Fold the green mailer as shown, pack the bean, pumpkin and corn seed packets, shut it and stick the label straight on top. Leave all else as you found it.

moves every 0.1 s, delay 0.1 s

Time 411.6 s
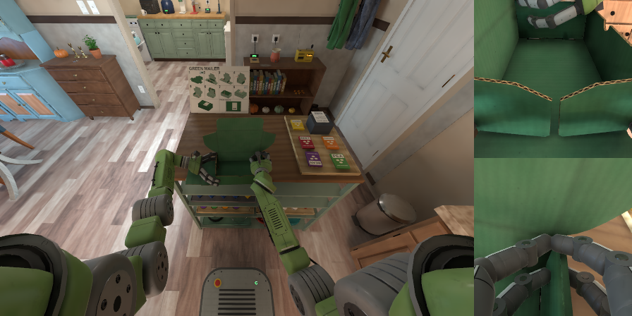C550 R526653379509537592596471503000t518493644i518505642m482512647r482491645e544630248 L474662366595531500500500400126t519581640i518421641m482421642r482581641e433620295 E500550

Rt500501500i500501502m500492497r500503499
Rt500508496i500491497m500482492r500512495
Rt500515492i500483491m500474486r500521489
Rt500512494i500484493m500476488r500518491
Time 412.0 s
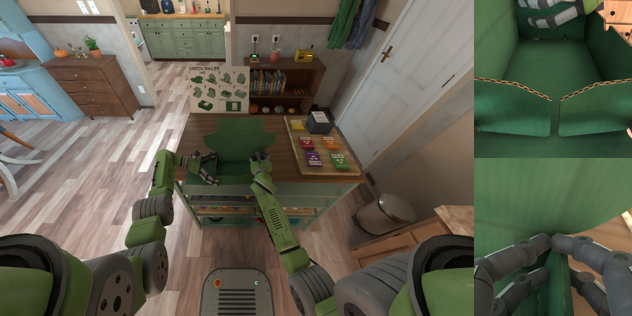C550 R526653379509537592596471503000t518492645i518505643m482513647r482490645e544630248 L474662366595531500500500400126t519581640i518421641m482421642r482581641e433620295 E500550

Rt500504499i500495499m500487495r500508497
Rt500498501i500503503m500495498r500499500
Rt500498501m500495498
hold
Rt500501499i500500501m500492497r500503499
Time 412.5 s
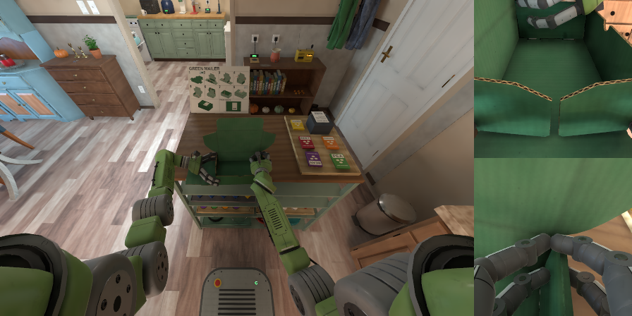C550 R526653379509537592596471503000t518492645i518505643m482513647r482489645e544630248 L474662366595531500500500400126t519581640i518421641m482421642r482581641e433620295 E500550

Rt500508496i500492497m500482492r500512495
Rt500514493i500483492m500474487r500521490
Rt500511494i500485493m500476488r500518491
Rt500503498i500495499m500487494r500507497
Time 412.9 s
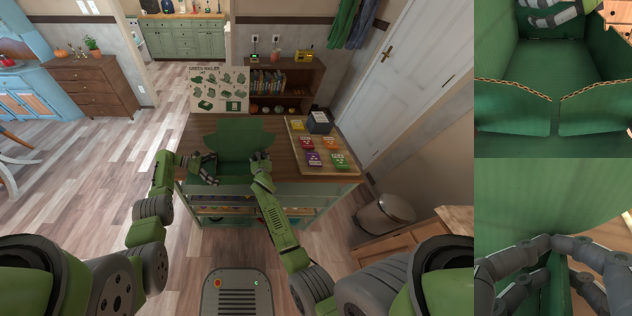C550 R526653379509537592596471503000t518494644i518505642m482512646r482491644e544630248 L474662366595531500500500400126t519581640i518421641m482421642r482581641e433620295 E500550

Rt500497501i500503503m500495498r500499500
Rt500497501i500504503
hold
Rt500501499i500501502m500492497r500503499
Rt500508496i500491497m500482492r500512495
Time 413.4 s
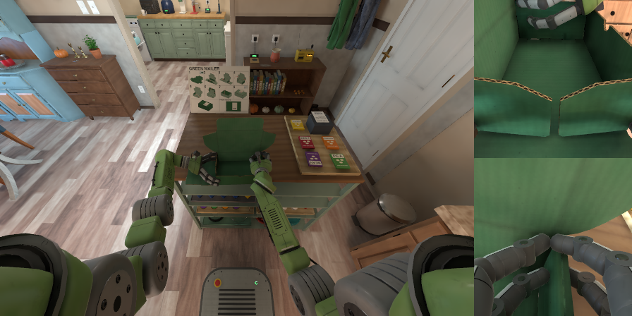C550 R526653379509538592596471503000t518491645i518506643m482513647r482489645e544630248 L474662366595531500500500400126t519581640i518421641m482421642r482581641e434620295 E500550

Rt500515493i500483492m500474487r500520490
Rt500512494i500484493m500476488r500518491
Rt500504499i500494499m500487494r500508497
Rt500497501i500503503m500495498r500499500
